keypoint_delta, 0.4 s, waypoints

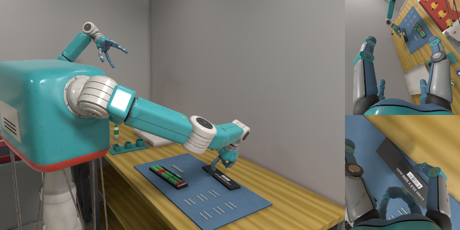R 223 555 1145, -18 91 38, 39 42 -82, 67, tips 0 -98 106, 40 0 123, 0 -17 79, -39 0 124. L -292 112 1490, 66 57 -48, -70 25 -67, 126, tips 0 73 123, 73 0 123, 0 -73 123, -73 0 123. Camera 619, 0 27 96, 100 -1 0

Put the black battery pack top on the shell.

R500504500502502498498499505t500500499i500500500m500500500r500500500 L500500500
